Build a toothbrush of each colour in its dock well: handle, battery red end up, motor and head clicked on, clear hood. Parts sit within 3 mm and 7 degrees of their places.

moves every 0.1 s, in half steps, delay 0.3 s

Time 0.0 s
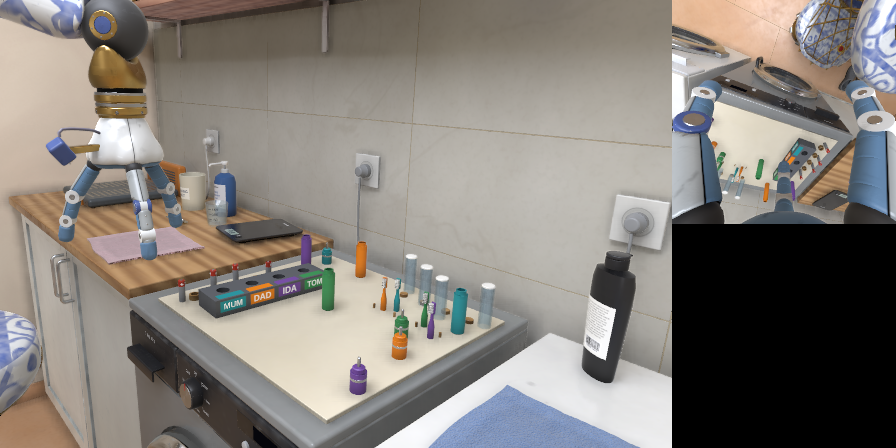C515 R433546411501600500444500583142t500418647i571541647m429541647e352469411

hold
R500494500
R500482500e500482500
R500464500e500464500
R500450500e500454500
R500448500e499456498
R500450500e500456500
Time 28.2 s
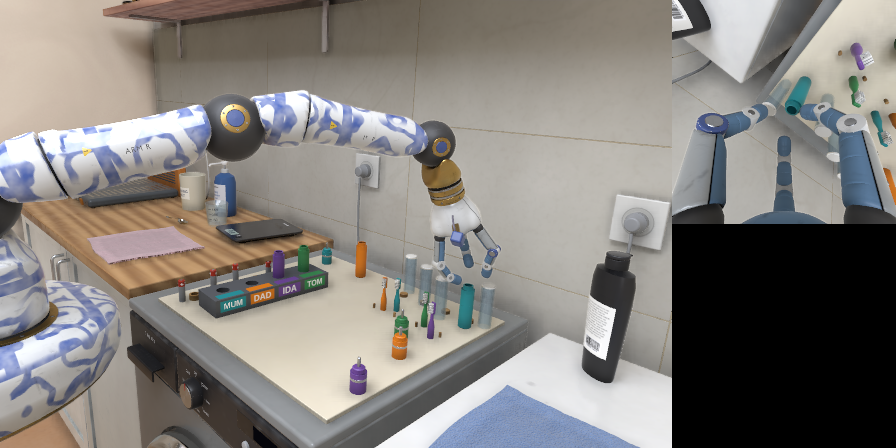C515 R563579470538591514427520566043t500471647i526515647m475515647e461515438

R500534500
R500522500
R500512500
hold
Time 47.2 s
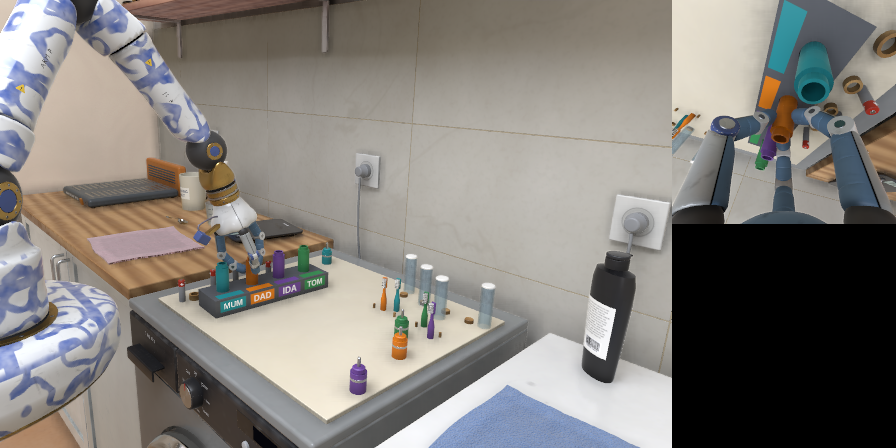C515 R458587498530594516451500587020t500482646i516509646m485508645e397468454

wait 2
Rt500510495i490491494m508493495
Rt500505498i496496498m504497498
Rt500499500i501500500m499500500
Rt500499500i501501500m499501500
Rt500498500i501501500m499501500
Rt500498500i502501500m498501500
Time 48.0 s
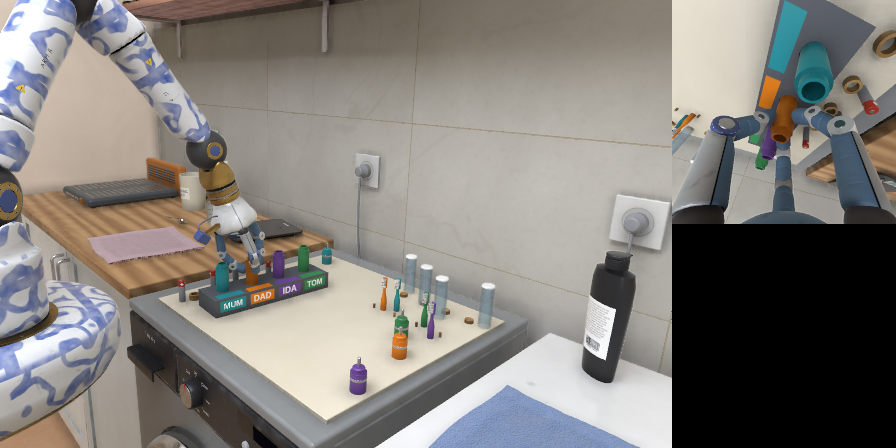C515 R458587498530594516451500587024t500480647i518510646m483509646e397468454

Rt500496500i503502500m497502500
Rt500492500i508504500m492504500
Ri506503500m493504500
Rt500495500
Ri502501500
hold
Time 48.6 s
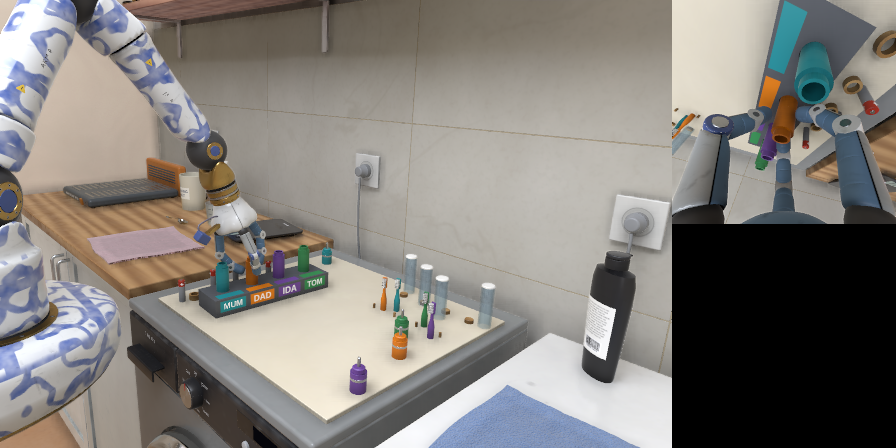C515 R458587498530594516451500587037t500473647i523513646m477512646e397468454

Rm500501500
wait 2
R500482500
R500464500
R499450498
R493448499498500501500t500503500i498499500m501499500
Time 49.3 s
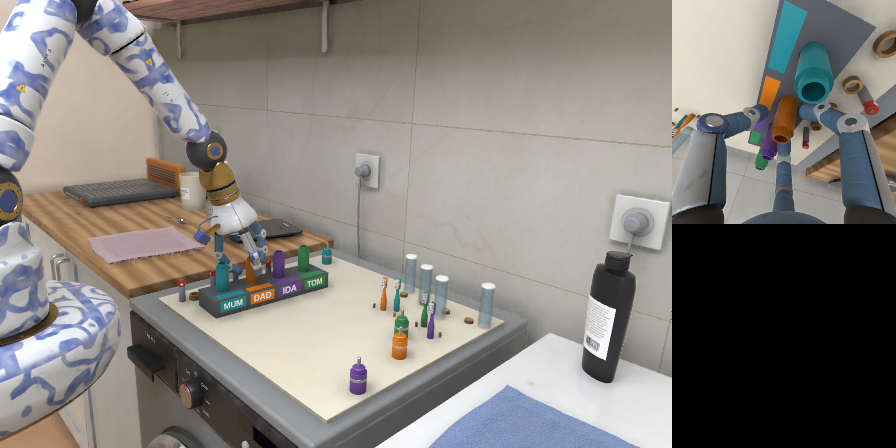C515 R458586498529594516451500587042t500471647i525514646m475514646e397467453

R470458496495500509500t500505500i496498500m503498500
R443472491491502515500t500505500
R417488487488502521500t500504500i496498500m503498500
R399500487486500526500t500503500i497498500m503498500
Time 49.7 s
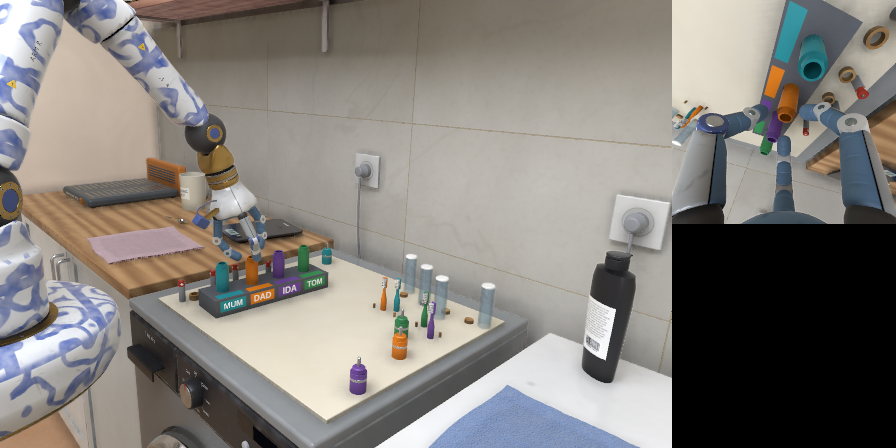C515 R457577497529594516451500587040t500473647i525514646m476514646e393463448

R395518486484500527500i499499500m501499500
R402534488486500526500t500505498i494497498m506497498e487508515
R424550488488500521500t500501500i499500500m501500500
R450556492491500515500t500504498i495497498m505497498
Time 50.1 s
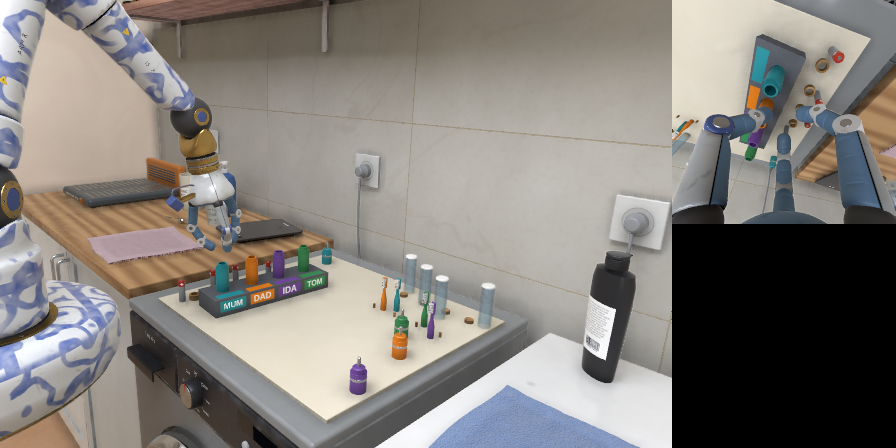C515 R439575495514599508451500587030t500478647i520511646m479512646e389461444

R476550496t500498501i501501501m499500501
R490536498500500504500
R497520499
Rm499501501
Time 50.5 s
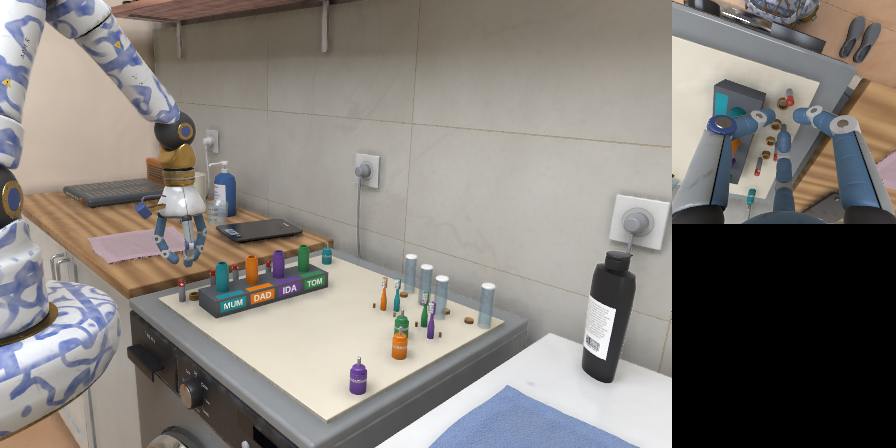C515 R424587493501600500451501587023t500481645i517510645m483510645e388464451

hold
hold
R501512497
R500524496
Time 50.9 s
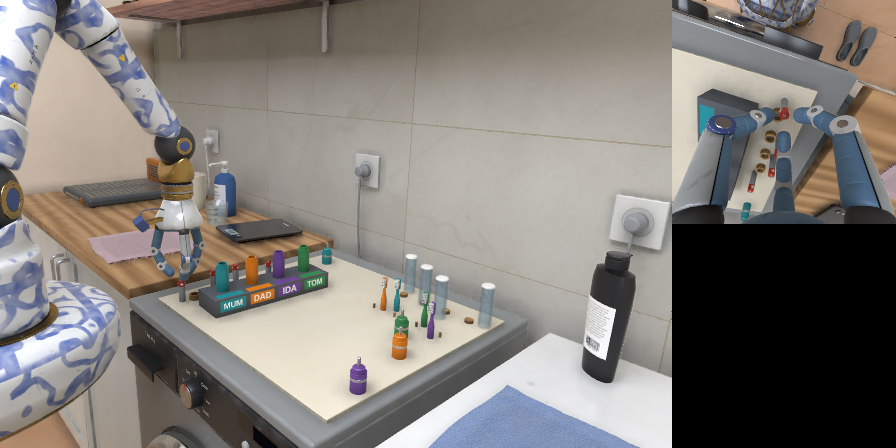C515 R424589493500600500451500587027t500479646i518511646m481511646e389465452

R498526496
R497520499
R500512500
hold
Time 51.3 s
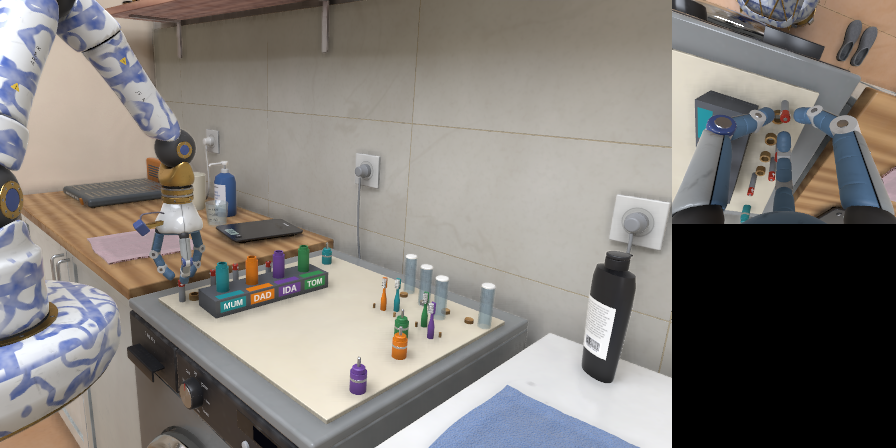C515 R424593492500600500451500587027t500479646i518511646m481511647e390467454

hold
Rt500502500i499499500m503499500
Rt500505500i497498500m504497500
Rm504497500
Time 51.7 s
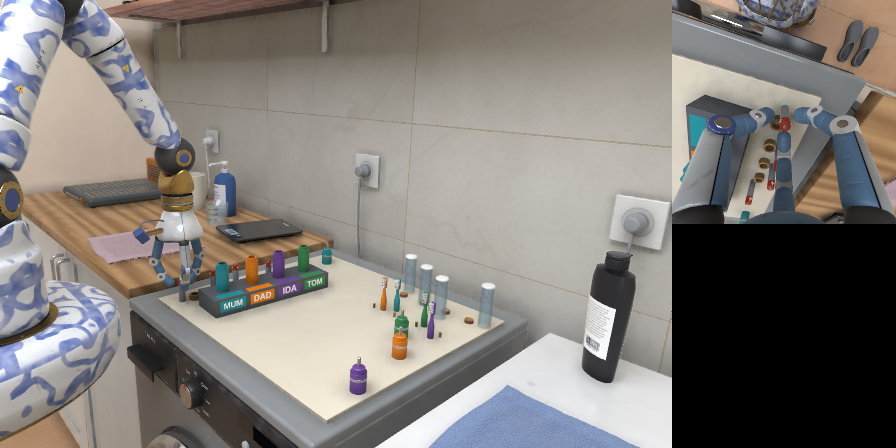C515 R424595492500600500451500587027t500479646i518511646m481511647e390468455

Rt500505500i497498500m505497500
Rt500505500i496498500m505498500
Rt500505500m505498500
Rt500505500i496498500m505497500
Rt500505500i496498500m505497500
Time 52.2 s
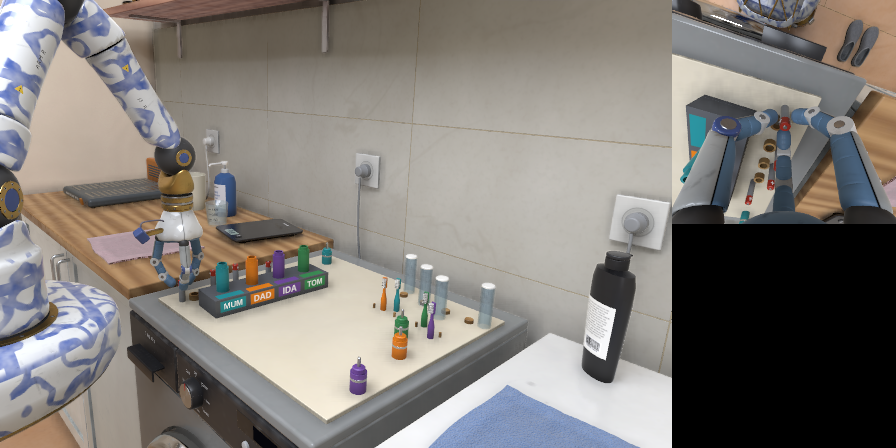C515 R424595492500600500451500587017t500484646i515509646m486508647e390468455

Rt500501499i499499499m502498498
Rt500504498i495497497m506496496
Rt500507495i491494494m510494493
Rt500509495i489494494m511494493
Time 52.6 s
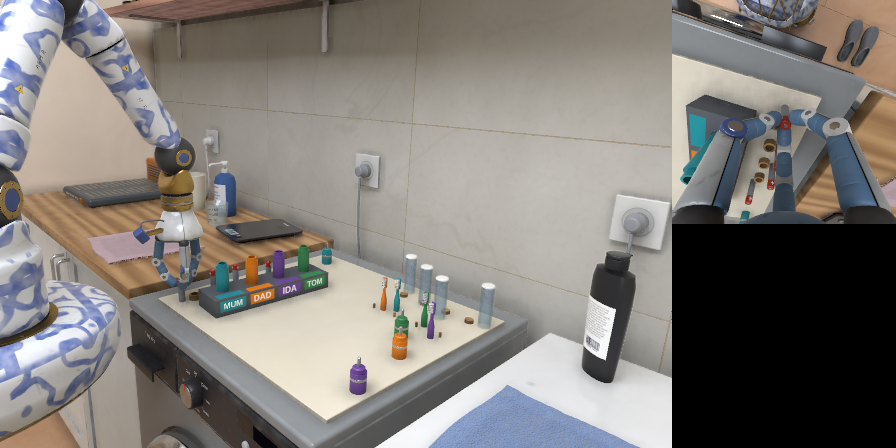C515 R424595492500600500451500587010t500489647i513508647m489507648e390468455

Rt500508496
hold
hold
R500484500
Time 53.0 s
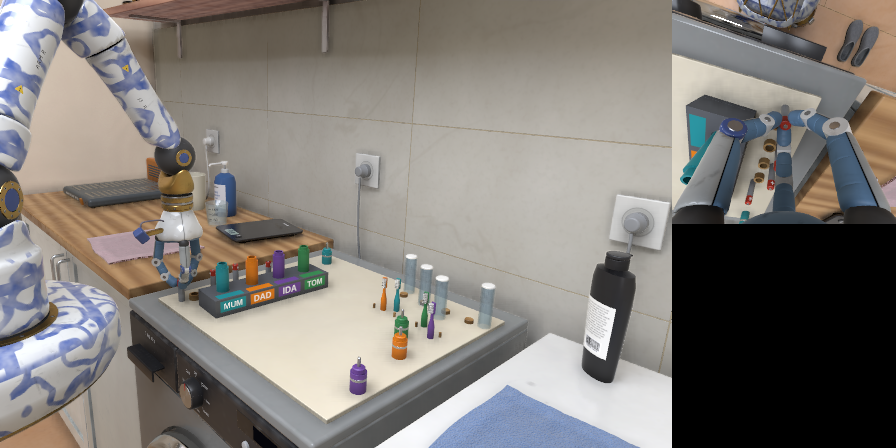C515 R424595492500600500451500587008t500489646i512507646m490506646e390468455

R502464499
R510442498
R520428495
R539420493498500501500e499476459
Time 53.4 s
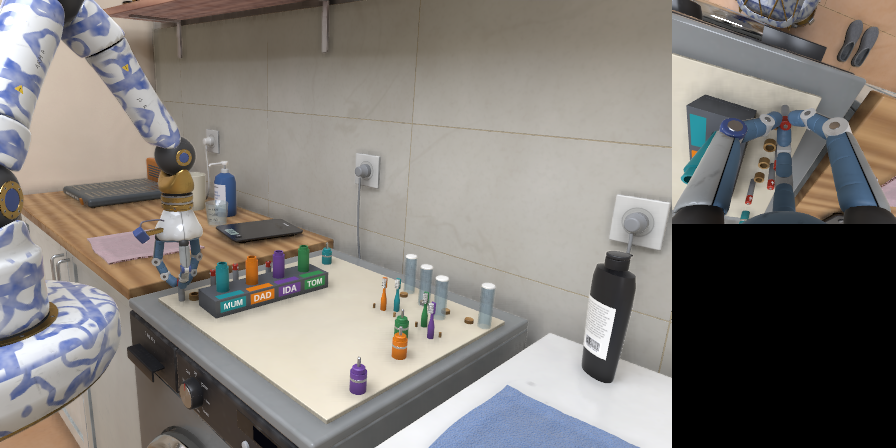C515 R424593492500600500451500587008t500489646i512507646m490506646e390466453

R557422489e507482468
R569432488496500502500
R575446486
R567468487499500503500
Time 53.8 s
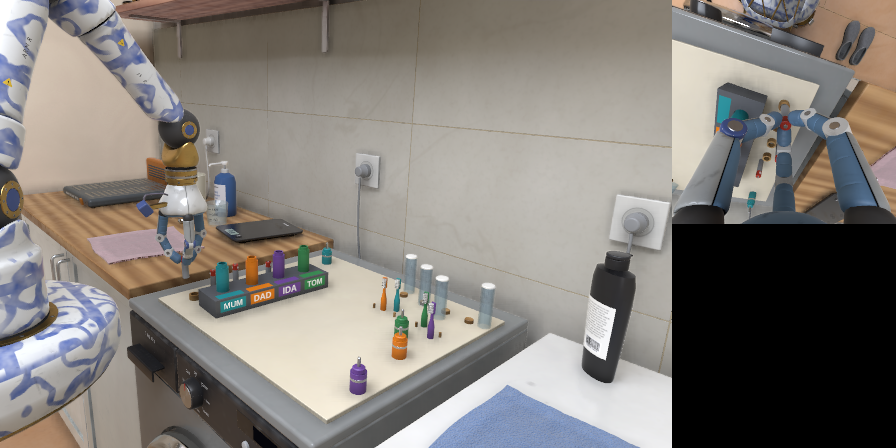C515 R430577491500600500451500587008t500489646i512507646m490506646e390461444

R552488489499500503500t500506497i492495496m509495496
R532506494t500505498i493496497m507496497
R513518499
R502516499
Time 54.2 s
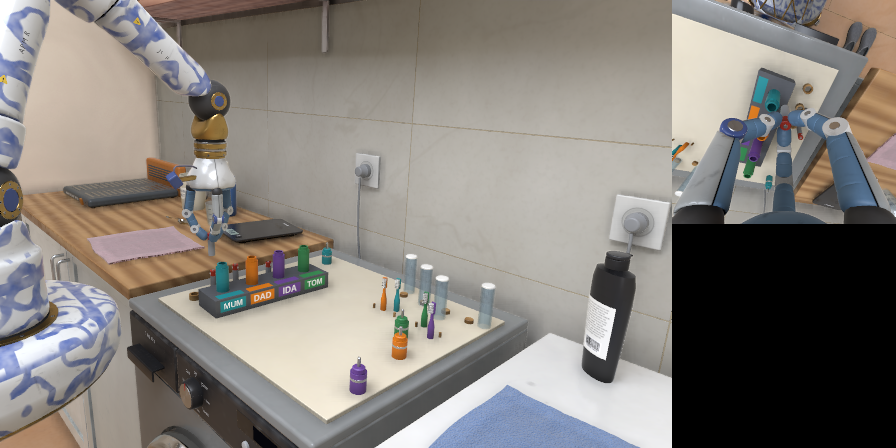C515 R444568488498600499451500587008t500489646i512507646m490506646e395461443

Rm508496496
hold
hold
R498502501499500498500
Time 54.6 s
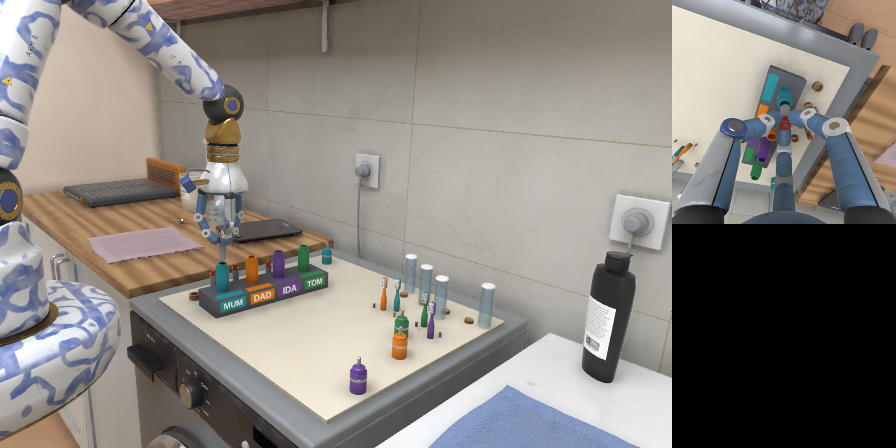C515 R446570487498600499451500587009t500489646i512507646m490506647e396462445

R497506499
R498508496499500498500
R499510498
R500512500
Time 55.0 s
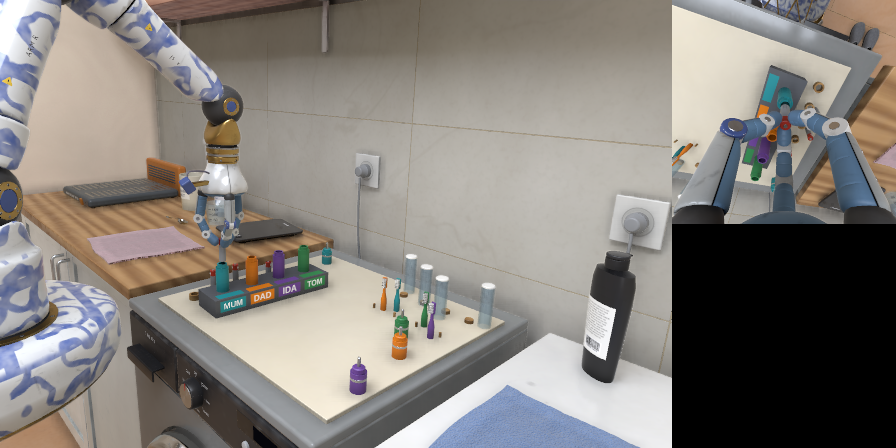C515 R446571487499600498451501587009t500489646i512507646m490506647e396462446

R500512500
R500512500
R499512498
R499512498
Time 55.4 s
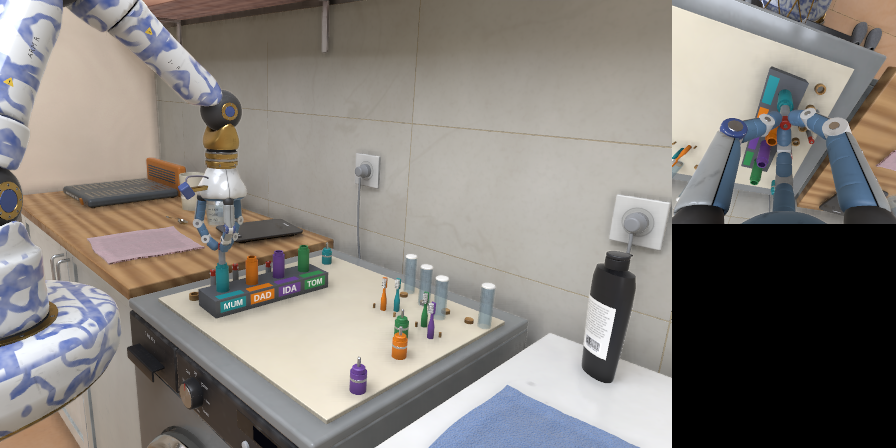C515 R446574487499600498451501587009t500489646i512507646m490506647e396463447

R500510500
R500510500
R500512500
R500512500
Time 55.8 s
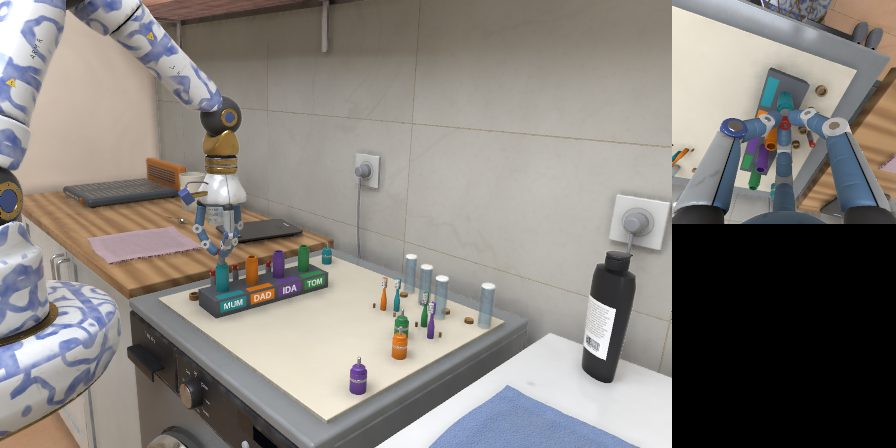C515 R446576487499600498451501587009t500489646i512507646m490506647e397463448

R500510500
R500510500
R500512500
R500512500
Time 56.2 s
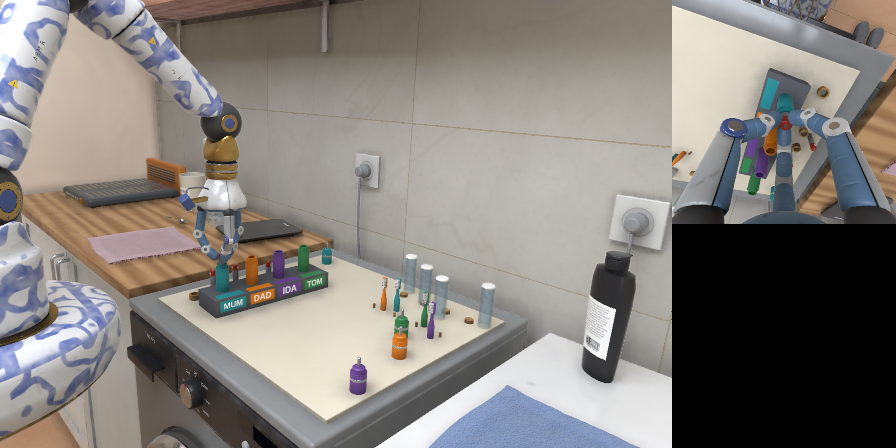C515 R446579487499600498451501587009t500489646i512507646m490506647e398464449

R500512500
R500500500t500506497i492496496m508496496
Ri491496496
Rt500507496
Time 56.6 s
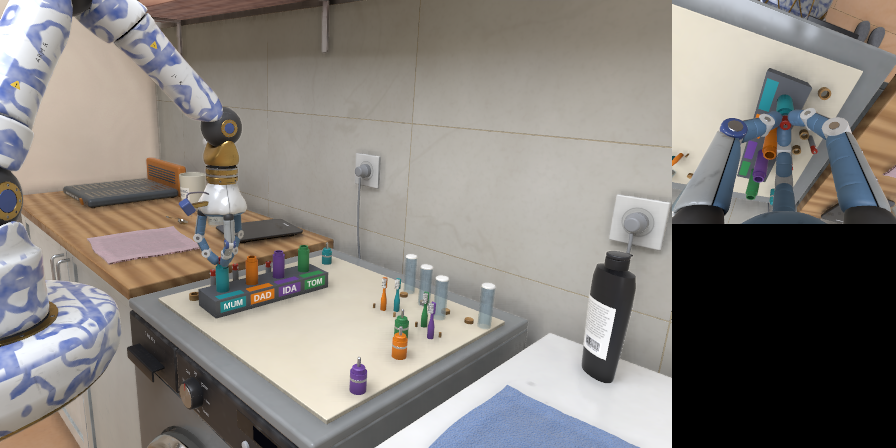C515 R446580487499600498451501587009t500489646i512507646m490506646e398465450

Rm509496495
hold
hold
Rt500505497i493496496m508496496
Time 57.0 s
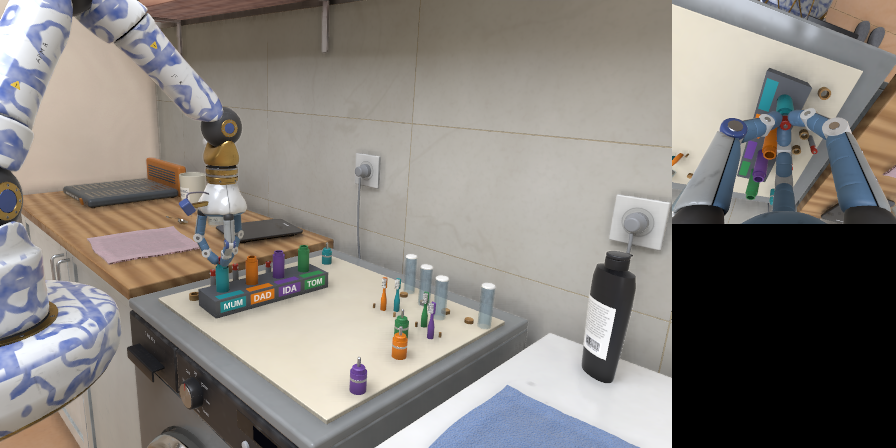C515 R446580487499600498451501587008t500489646i512507646m490506646e398465450

Rt500502499i497498498m503498498
Rt500499500i501500500m499500500
R499500498t500499500i501501500m499501500
Rt500498500i501501500m499501500
Rt500498500i502501500m498501500
Rt500495500i504502500m496503500
Rt500492500i506503500m493504500
